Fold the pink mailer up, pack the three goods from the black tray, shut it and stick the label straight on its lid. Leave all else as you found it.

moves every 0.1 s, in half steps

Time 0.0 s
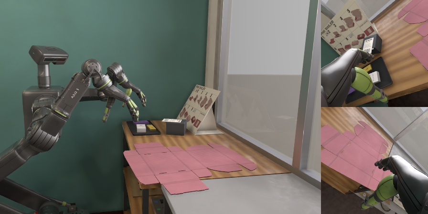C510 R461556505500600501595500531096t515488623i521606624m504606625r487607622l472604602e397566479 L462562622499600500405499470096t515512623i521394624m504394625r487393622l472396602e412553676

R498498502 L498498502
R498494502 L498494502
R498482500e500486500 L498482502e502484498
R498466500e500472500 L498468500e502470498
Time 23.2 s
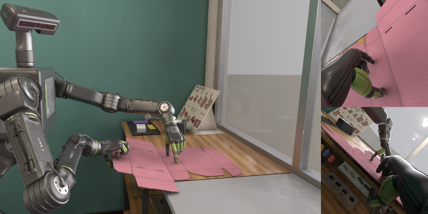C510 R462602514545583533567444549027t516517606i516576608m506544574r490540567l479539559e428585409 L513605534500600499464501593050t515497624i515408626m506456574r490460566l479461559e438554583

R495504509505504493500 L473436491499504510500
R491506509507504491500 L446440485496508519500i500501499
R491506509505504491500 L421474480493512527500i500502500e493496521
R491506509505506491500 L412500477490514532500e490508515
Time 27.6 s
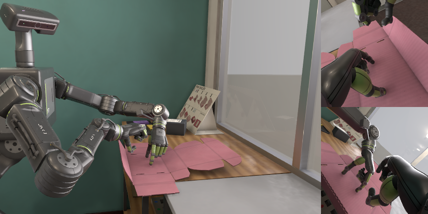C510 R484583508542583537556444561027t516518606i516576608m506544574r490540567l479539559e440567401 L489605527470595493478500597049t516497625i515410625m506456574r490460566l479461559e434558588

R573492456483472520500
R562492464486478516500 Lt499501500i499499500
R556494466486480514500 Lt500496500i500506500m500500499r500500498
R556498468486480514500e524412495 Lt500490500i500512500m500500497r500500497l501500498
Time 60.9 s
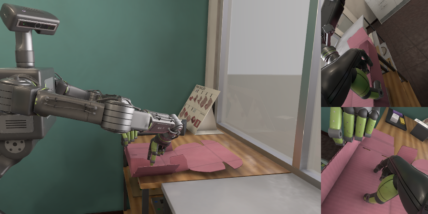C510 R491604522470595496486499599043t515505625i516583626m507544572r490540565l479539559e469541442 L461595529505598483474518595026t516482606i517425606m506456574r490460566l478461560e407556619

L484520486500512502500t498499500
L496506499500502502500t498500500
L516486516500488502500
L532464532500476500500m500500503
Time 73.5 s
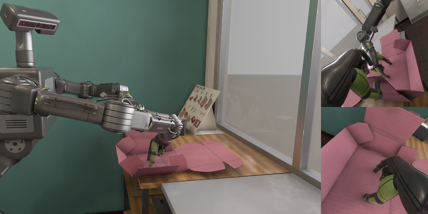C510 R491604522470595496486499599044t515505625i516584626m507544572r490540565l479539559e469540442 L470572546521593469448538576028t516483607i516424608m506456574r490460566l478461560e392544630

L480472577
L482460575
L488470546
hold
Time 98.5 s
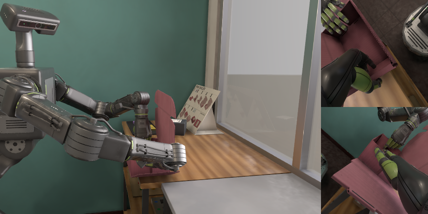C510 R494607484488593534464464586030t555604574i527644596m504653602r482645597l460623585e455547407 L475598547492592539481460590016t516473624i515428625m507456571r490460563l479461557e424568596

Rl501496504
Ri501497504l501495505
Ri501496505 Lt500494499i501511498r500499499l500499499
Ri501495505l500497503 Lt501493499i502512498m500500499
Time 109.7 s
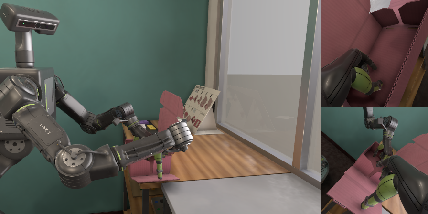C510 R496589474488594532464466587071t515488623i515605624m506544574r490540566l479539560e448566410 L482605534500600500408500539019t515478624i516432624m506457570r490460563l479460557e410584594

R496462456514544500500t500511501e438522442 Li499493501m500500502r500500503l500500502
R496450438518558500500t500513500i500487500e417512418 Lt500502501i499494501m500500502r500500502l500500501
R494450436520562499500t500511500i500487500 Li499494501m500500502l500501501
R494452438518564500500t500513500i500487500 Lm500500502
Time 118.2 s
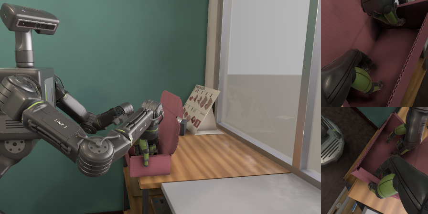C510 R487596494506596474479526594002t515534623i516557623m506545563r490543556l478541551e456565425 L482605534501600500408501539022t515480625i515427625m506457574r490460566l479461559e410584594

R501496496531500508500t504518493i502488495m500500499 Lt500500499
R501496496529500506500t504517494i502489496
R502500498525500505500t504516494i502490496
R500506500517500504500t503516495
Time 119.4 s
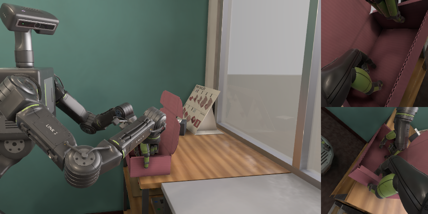C510 R487597493502600497479503598003t517533623i516556623m506547562r490543556l478541551e450569417 L482605534501600500408501539022t515479624i515427626m506457574r490460566l479461559e409584594

Rt502515495 Lt501501501
Rt502514496i500497499
Rt502513496 Li499500500
hold
Lt501502501
Li500501499
Rt502514496
hold
R500516498 Lt501503500i500499500
R500510498503500504500t502515495
R500502498
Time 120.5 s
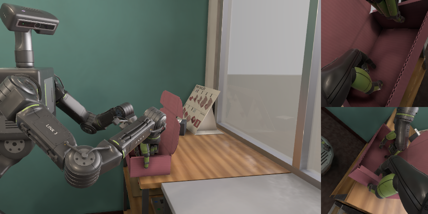C510 R487597493502600498479503598004t517533624i516556623m506547562r490543556l478541551e450569417 L482605534500600500408500539022t515479625i515427625m506457574r490460566l479461559e410584594

R500494498
R500486498504500501500t502514496
Rt502514496i501493498
R500490502t501512496
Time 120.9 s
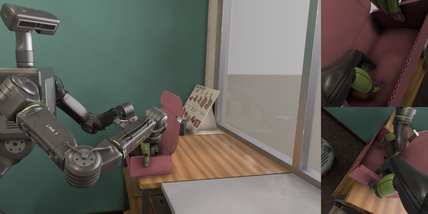C510 R487596493500600499478501598002t517535623i516559624m506546563r490543556l478541551e450569416 L483605534500600500408500539023t515480624i515428625m506457574r490460566l479461559e410584594

Rt501510497i501492498 Li500499501
Rt501507498i501496499
Rt500505499i500498500
Rt500503500i500500499m500500501
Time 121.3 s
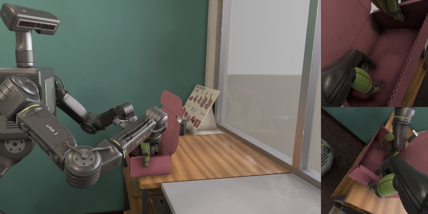C510 R487595493500600500478500598002t517535624i516559625m507545563r490543556l478541551e450569416 L483605534501600500408501539023t515480624i515428625m506457574r490460566l479461559e409584594

R498492502t500502500i500501500m500499502r500499502l501500501
R498492502t499502500i500501500m500499504r500499503l501499502 Lt500500501
Rt499501499m500499504r500499504l501499503 Li500498500
Ri500501500m500499504r500499504l500499503
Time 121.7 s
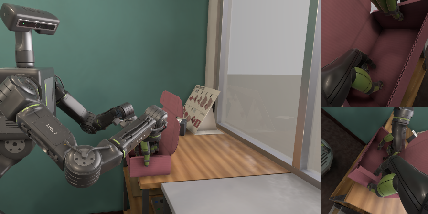C510 R487594493500600500478500598004t516533624i516561625m507544567r490542560l479540554e450569416 L483605534501600500408501539023t515480625i515427626m506457574r490460566l479461559e410584594

Rm500500504l500499503 Lt500501500
Rt499499500
Ri499500501m500500502r500500502l500500502 L494510501t500498500i500501500
Rm500500502l500500502 L494486501t501486498i501512498m500500498r500500499l500500499
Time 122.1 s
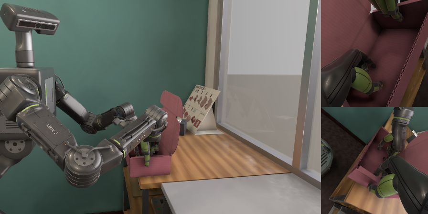C510 R487594493500600500478500598006t515532624i515562625m507544570r490541562l478540556e450569416 L482605534500600500408500539022t515479625i515426625m506457574r490460566l479461559e410584594

Rt499499500m500500502r500500502 L494454499500498500500t502474493i503525493m500500497r500500497l501500498
Rm500500502r500500502l500500502 L497410496t503466488i504532488m500500497l501500497
Rm500500502 L494390501500504500500t499509502i499492502m500500502r500500501l500500501
Rt500501500m499500502r500500502 L488404516500524500500m500500502
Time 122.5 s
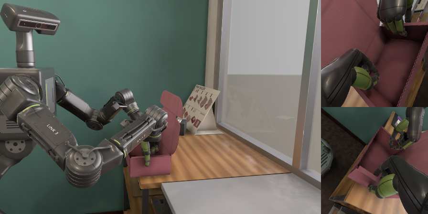C510 R488594493500600500478500598006t515531624i515561626m507543573r490541565l478540559e450569416 L481586534500600500409500542000t516463622i516442622m506457573r490460564l479461558e416578594

R498498500r500499501l501500501 L482432531500544500500i498484505m500500502l500500502
Rm500500501 L479462539500556502500m500499501l500500501
Rm500500501r500499501l501499501 L479486537500562502500
L482498535500562500500
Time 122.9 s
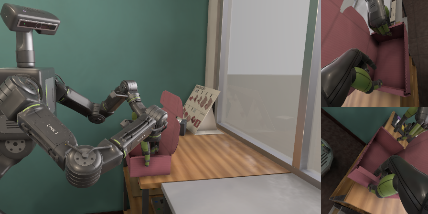C510 R488594493500600500478500598006t515532624i515561626m506543574r490540566l479539560e450569416 L477580542500600501435499576018t515476625i515430626m506456574r490460566l479461559e416571602

L484502532498562500500e492492515
L484508530498564502500
L483520526500558502500
L488546520500538500500
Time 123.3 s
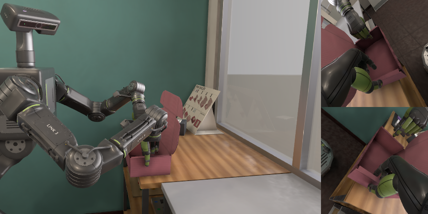C510 R488594493500600500478500598006t515532624i515561626m506543574r491540566l479539560e450569416 L475583548500600500474500597018t515477625i515430626m506456574r490460566l479461559e415569605

L493568511500518500500
L497562504502506500500
L498540500
L498520500
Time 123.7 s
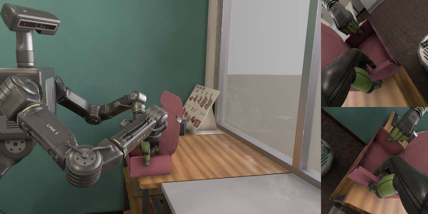C510 R488594493500600500478500598006t515532624i515561626m506543574r491540566l479539560e450569416 L474595549500600500479500598018t515477625i515430626m506456574r490460566l479461559e411574605

hold
L498500500500500500500
Lm500501501
Rt500505500i501494500 Lt500493500i500506500
hold
Rt501500500i501493500 Li500506500m500500501
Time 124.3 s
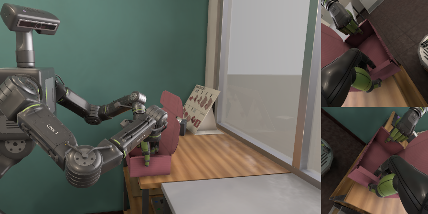C510 R487594493500600500478500598003t515533625i516559626m506543574r491540566l479539560e450569416 L474595549500600500479500598012t515472625i515434626m506457574r490460566l479461559e411574604

Rt501504499i501495498 Lt500495500i500506500
Rt501510497i502490496m500500498r500500498l500500498 Lt500495500i501506500
Rt501516495i502486494m500500497r500500497l500500497 Lt500495500i501506500
Ri502485494m500500497l501500497 Lt500499500i501506500
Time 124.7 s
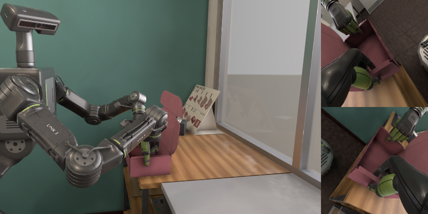C510 R488594493500600500478500598001t515534624i516557626m506544573r491540565l479539558e450569416 L474595549500600500479500598004t515468625i516441626m507457574r490460566l479461559e411574604

Rt501516495m500500497r500500497l501500497 Li500506500
Rm500500497r500500497 Lt500494498i500505498
Rm500500497l500500497 Lt501487496i501509496m500500498r500500498l500499498
Rt502515495m500500497r499500497 Lt502483495i503514494m500500497r500500497l501500497
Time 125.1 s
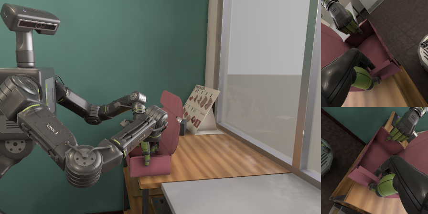C510 R487594493500600500478500598001t515534624i516557626m506544569r491540561l480539555e450569416 L474595549500600500479500598002t515467625i516443626m507456573r490460565l478461559e411574604

Lt502483494m500500497l501499497
Rm500500497r500500497l500501498 Lt501484495m500500497r500500497l501499497
Lm500500497r500500497
Rm500500497r500501498 Li502514494m500500497l500500498
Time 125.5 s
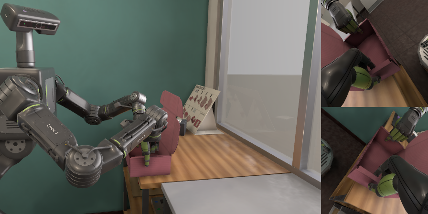C510 R488594493500600500478500598001t515534624i516557626m506544566r491540558l479540553e450569416 L474595549500600500479500598001t515466624i517443626m507456569r491460561l479460555e411574604

Lm500500497r500500497l500500498
Rm500501497l500501499
Rr500501499 Lt501485495m500500497r499499497l500499498
hold
R496500499 Li501514495m500500497l500499498
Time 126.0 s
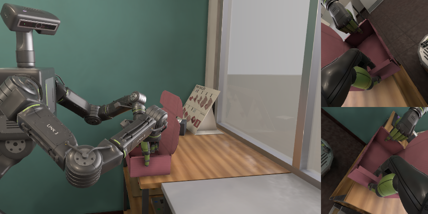C510 R487594493500600500478500598002t515534624i516557626m506545563r490541557l479541551e450569416 L474595549500600500478500598001t515466624i517443625m507456565r490459558l479459552e411574604

Rr499501499l500501499 Lm500499498r500499499
hold
hold
R517500504r500502499 L519498504t502485495r500499499
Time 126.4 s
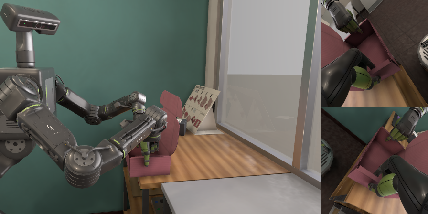C510 R488594493500600500478500598001t515534624i516557626m506545563r490542556l478542551e450569416 L475595549500600500479500598001t515465624i516443625m507455563r490458557l478459551e410574604

R537500507500502500500 L538498509
R546500510 L546500512500502500500
R544500510 L546498512
R542500511 L544498510
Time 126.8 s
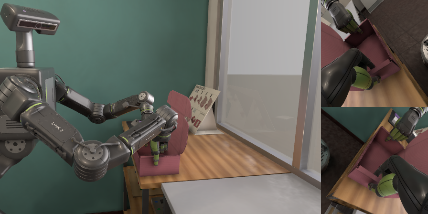C510 R497594495500600500479500598001t515535624i516557626m506545563r490543555l478542550e454567422 L485595551500600500480500598001t515465624i516443626m507455563r490458556l478459551e417571601

R541500509 L544498510
R543500508 L546498512
R541500509500502498500 L542498511
R525500505 L523498507
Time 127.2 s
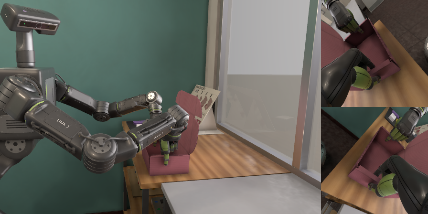C510 R507594497500600500480500598001t515535624i516557626m506545563r490543555l478542550e458564428 L494595553499600500480500598001t515465624i516443626m507455563r490458556l478459551e423567597

R506500501 L506498501
hold
L498498500
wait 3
L498498502
hold
hold
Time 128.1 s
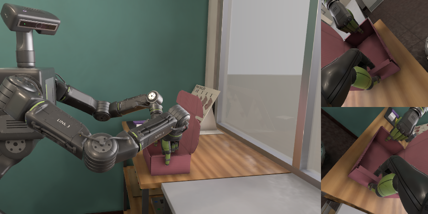C510 R507594497500600500480500598002t515535624i516557626m506545563r490543555l478542550e459564429 L495595553500600500480500598001t515465624i516442626m507455563r490458556l478459551e424567596

Rt500507498i501492498 Lt500493498i501508497
Rt500499500i500499500 Lt500501500i500501500
Rt500498500i500502500 Lt500502500i500498500
Rt500496500i499504500 Lt500504500i499496500
Rt500490500i499511499m500500502r500499502l500499501 Lt500510500i499490499m500500502r500501502l500501501
Rt500489500i499513499m500497504r500498506l501498505 Li499488499m500501505r500503503l501503503
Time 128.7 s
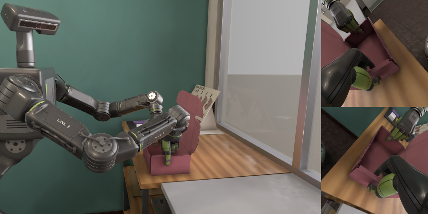C510 R507595497500600500480500598009t515530624i515562626m506545563r490543556l478542551e458564429 L495595553500600500479500598008t515470624i515437626m507455564r490458556l478459551e424567597

R498496500500500500500t500494500i500509499m500500505r500498504l500499504 Li500491500m500501504r500501506l500502505
Ri500503500m500498506r500499507l501498504 Li500497500m500501506r500501504l500501503
Rm500500506r500499505l500499504 Lm500500506r500500503l500500502
Rm500500506r500499505l501499504 Lm499500506r500500502l501500502
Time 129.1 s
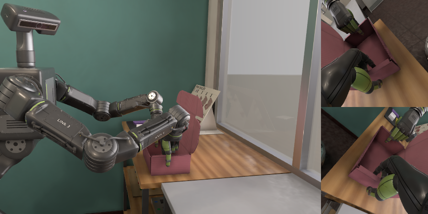C510 R507595497500600500480500598018t515524624i515571625m506543570r490541563l479539556e458564429 L495595553500600500480500598018t515476624i515429625m507457571r490460562l478461555e424567597

Ri500499500m500500502r500500502 Li500501500m499500502r500500502
Rm500500503r500500501 Lm499500503r500500502
Rm500501503l500500501 L498500500500502500500r500500502l500500502
Lm500499503r500500502
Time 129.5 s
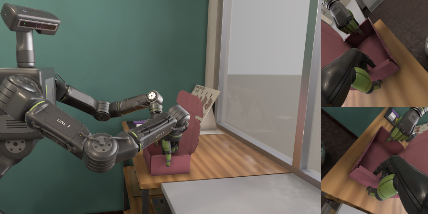C510 R507594497500600500480500598018t515524624i515570625m507543573r490540566l479539559e459564429 L495595553500600500480500598018t515477624i515429625m506457573r490460564l479461558e424566597

Ll500500502
R498492500m499501503 L498490498
R498474502 L497474496
R496448503m500500501 L497448496
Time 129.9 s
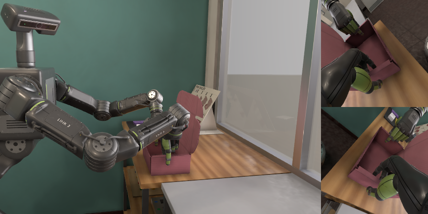C510 R507592497500600500480500598018t515524624i515570625m506544576r490540566l479539559e459563429 L495593553500600500480500598019t515477624i515429625m506456575r490460566l479461559e425566597

R494422497502500500500m500500499 L494422501498500498500m500500499
R489414479506500501500e510466481 L481412513494500499500
R480422456513500504500m500500499 L461422529486500498500
R478446456515500504500 L461446529485500496500
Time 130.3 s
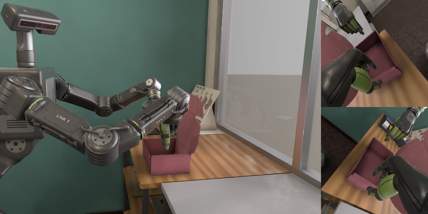C510 R505577494500600503480497598018t515524624i515570625m506544575r490540566l479539559e460557424 L492578555501600497480503598019t515477624i515430625m506456574r490460566l479461559e424561601

R487476479 L480476515
R496494497 L494494503
hold
hold
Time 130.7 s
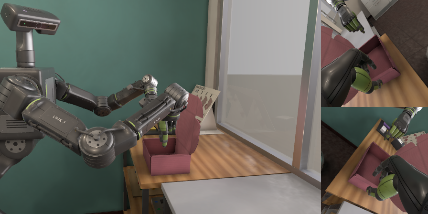C510 R503573490499600509480491598018t515524624i515570625m506544575r490540566l479539559e459557421 L488573558502600492480508598019t515477624i515430625m506456574r490460566l479461559e422561603

R498498500 Lt500501501i500498501m500500501
Lt500508502i501490502m500499510
Lt500521502i502481502m499487534
Lt500530499i505474500m497457548
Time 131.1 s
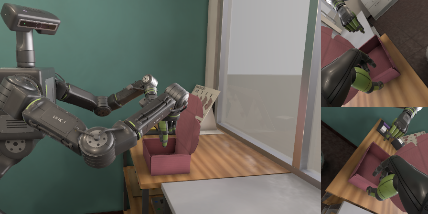C510 R503573490498600508480491598018t515524624i515570625m506544575r490540566l479539559e459557422 L488573558502600492480508598032t515485626i516420627m506456587r490460566l479461559e422561603

Lt501527497i506478498m498443539
Li506484496m502451517
Lm502473502
Lt500503499m502490499
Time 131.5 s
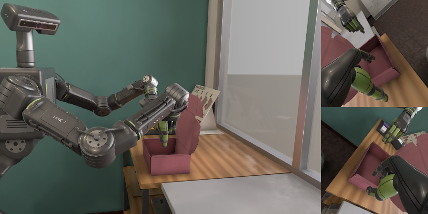C510 R503573490498600508480491598018t515524624i515570625m506544575r490540566l479539559e459557422 L488573558502600492480508598096t515511623i523398626m506397626r490460566l479461559e422561603

Li501496499
R493498493500502500500 L493498511500494500500t500489501i501504500m500507500
R474496467502510500500 L476498550500470502500t500485501i501510500m500512500
R452494440504520499500 L459500588501446504500m500512500
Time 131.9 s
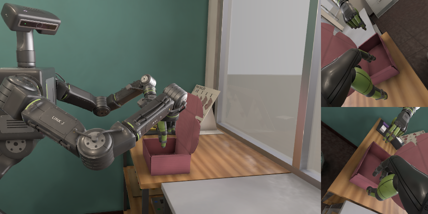C510 R501573487499600509483491598018t515524624i515570625m506544575r490540566l479539559e457558418 L487574563502600492471508595086t515503624i524403627m506400626r490460566l479461559e418562607

R440492429504522499500 L449498604502436502500m500504500
R440494429504522501500 L449498605502434502500m500505500
R446496430504522501500 L451500605503436504500t500497501i500499500m500501500
R448496428504522501500 L453500605503436504500t500500501i500502500m500504500
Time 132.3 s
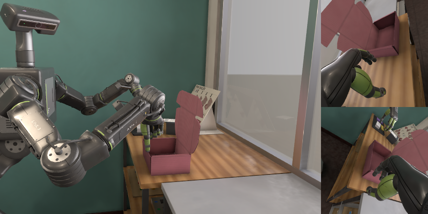C510 R488572472501599512500488599018t515524624i515570625m506544575r490540566l479539559e442560398 L477574586503600495429505570074t515497624i524408626m506408625r490460566l479461559e397564621

R446496428504522501500 L453500603503436504500i500502500
R447496432504520499500 L454500597503440504500t500501500
R462496453502514500500 L467498569502458502500
R476496471502508502500 L481498543502474502500
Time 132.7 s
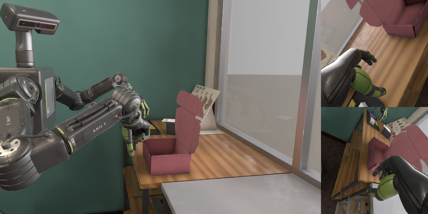C510 R478571459504599514515485598018t515524624i515570625m506544575r490540566l479539559e424552381 L468574606503600498406503534072t515497625i524410626m506410626r490460566l479461559e379559628

R485498480502506502500 L488500530500480502500
R485500478500506500500e466452472 L488500530500482502500
R483498476500506500500e461426467 L486498530502482500500
R479496477502506500500e457370465 L484498530502482500500
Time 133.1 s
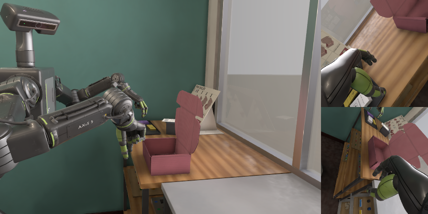C510 R474571454504599515519485597018t515524624i515570625m506544575r490540566l479539559e416542375 L466574613502600498402502520072t515497625i524410626m506410626r490460566l479461559e373557630

R477496481e465322482 L482498533502480502500
R477498475500508500500e464326503 L479500543502474502500
R477498467502512500500e455378508 L478500551500470502500
R475496461502514500500 L477502551500468502500
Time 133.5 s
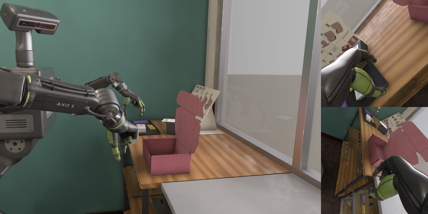C510 R470571450505599515524484596018t515524624i515570625m506544575r490540566l479539559e407508374 L462574621501600500400501504072t515497625i524410626m506410626r490460566l479461559e367554631

R477496467502510500500 L479496543502472502500
R485498482 L489498522
L497498504500496500500
R502500500500500502500
